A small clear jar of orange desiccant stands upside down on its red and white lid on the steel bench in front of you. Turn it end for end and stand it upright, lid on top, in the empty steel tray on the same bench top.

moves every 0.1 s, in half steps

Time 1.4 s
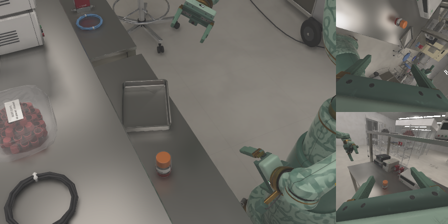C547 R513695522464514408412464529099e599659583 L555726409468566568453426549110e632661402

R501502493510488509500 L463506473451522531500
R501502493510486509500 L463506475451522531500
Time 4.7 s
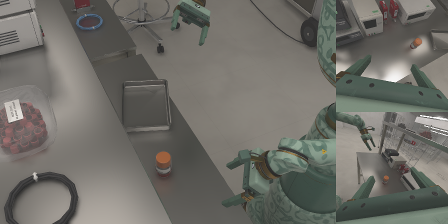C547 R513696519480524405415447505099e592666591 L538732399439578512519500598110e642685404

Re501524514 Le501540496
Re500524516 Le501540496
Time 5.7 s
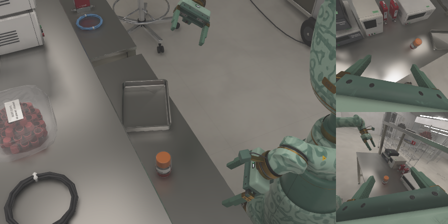C547 R513696519480524405415447505099e591678599 L538732399439578512519500598110e640706401

Re496524510 Le490540494
R500498500e496524510 L501500501e490540494
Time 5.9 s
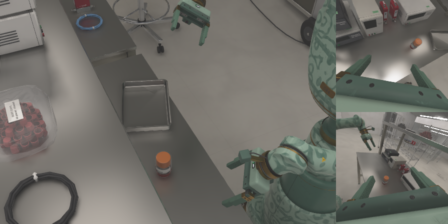C547 R513696519480524405415448505099e591681600 L537732399439578512519500598110e639710401

Re495524509 Le488538492
R501498499e495524509 Le487536491
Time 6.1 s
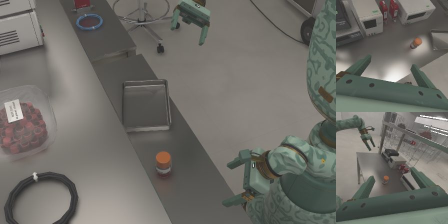C547 R513696519480524405415448505099e590683601 L538732399439578512519499598110e638714400

Re495524509 Le485536492
Re495524509 Le484536494
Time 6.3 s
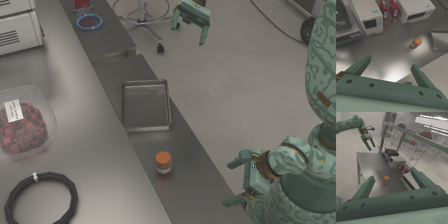C547 R513696519480524405415448505099e590685602 L538732399439578512519500598110e637718399

Re495524506 L500500500e483536493
Re495526506 Le483536493
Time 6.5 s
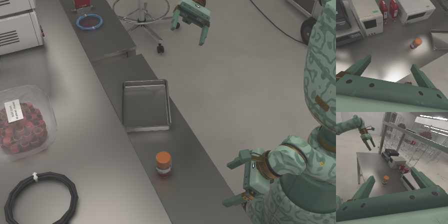C547 R513696519480524405415447505099e589688603 L538732399439578512519500598110e635722398

Re493526505 Le481536491
Re493528505 Le480534490
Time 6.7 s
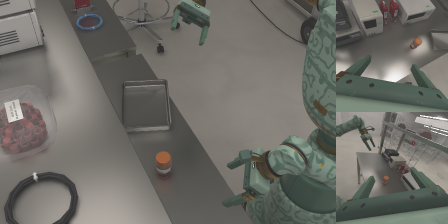C547 R513696519480524405415448505099e589690603 L537732399439578512519499598110e633725398

Re495528503 Le480534490
Re493528502 Le480532490
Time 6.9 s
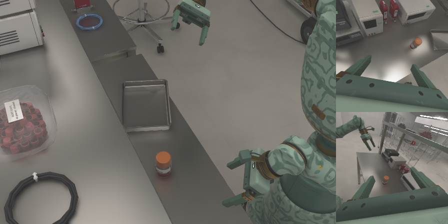C547 R513696519480524405415448505099e588693604 L537732399439578512519499598110e631729397

Re493528502 Le480532490
Re492530501 L501500499e478532489
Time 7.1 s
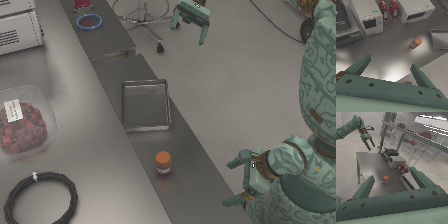C547 R513696519480524405415448505099e587696604 L537732399439578512519499598110e628732396

Re492532501 Le477530487
R501500499e492532501 Le477530487
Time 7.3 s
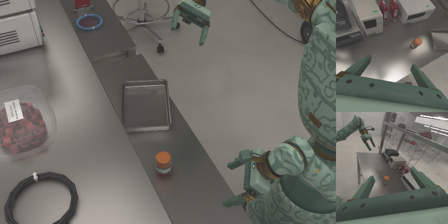C547 R513696519480524405415448505099e586699604 L538732399439578512519499598110e626735394

Re490532499 Le475528486
Re490532499 L501500501e476526484
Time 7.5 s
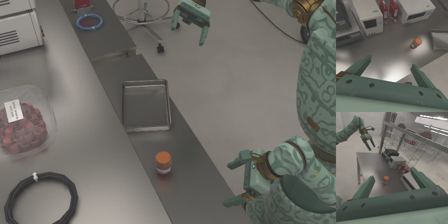C547 R513696519480524405415448505099e585703604 L537732399439578512519499598110e623738393

Re489532498 Le475526483
Re489532498 Le473524482
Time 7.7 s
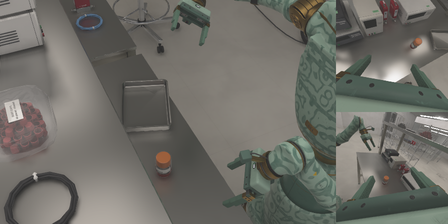C547 R513696519480525405415448505099e584706604 L538732399439578512519499598110e621741391

Re489532498 Le475522480
Re489526498 L500500500e480516480
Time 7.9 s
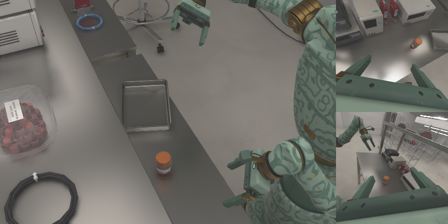C547 R513696519480524405415448505099e583709604 L538732399439578512519499598110e618743389

Re489522498 Le483514483
Re491520498 Le486512482
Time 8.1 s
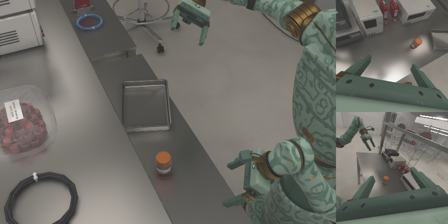C547 R513696519480524405415447505099e582711603 L537732399439578513519499598110e616745387

Re491520498 Le486510482
Re491518498 L500502500499500501500e489508482
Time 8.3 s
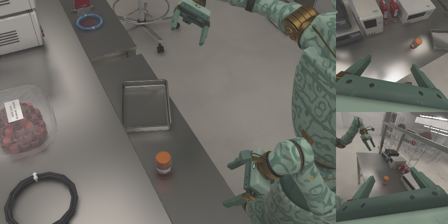C547 R513696519480524405415448505099e581713603 L538732399439578512519499598110e615746385

Re493516499 Le489508485
hold
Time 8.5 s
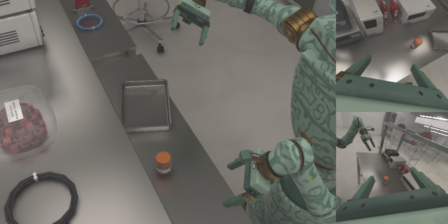C547 R513696519480524405415447505099e580715603 L537732399438578512519500598110e614747384

R501502499e494512498 Le492502488
Re494512498
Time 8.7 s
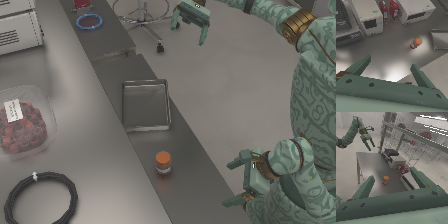C547 R513696519480524405415447505099e580716603 L537732399438578512519500598110e613747383

hold
Re497504500 Le493500493
